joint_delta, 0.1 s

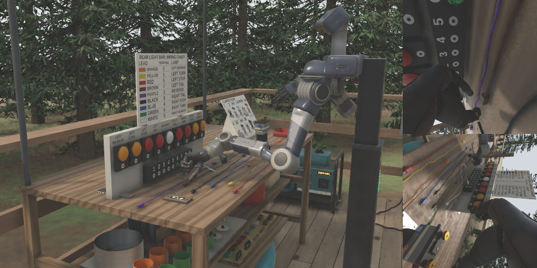R joints 97 63 -53 92 110 -95 -111, 400 -439 289, 71 0 -71, 0 100 0, 96, tips 15 -12 123, 21 106 124, 4 106 125, -13 107 122, -28 104 102. L joints 48 27 -63 81 -29 -64 5, 563 383 37, 3 77 -64, -100 4 0, 13, tips 15 -27 125, 15 -66 125, 6 -44 74, -10 -41 66, -22 -39 60. Torso joints 646. Base. Camera -225 1772 556, 45 -87 -20, -89 -46 0

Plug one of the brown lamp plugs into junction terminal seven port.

Rt500500500i500500500r500500500 L480495496458459508543494t500495499i500502500m500500500r500500500l500500500 B500500500
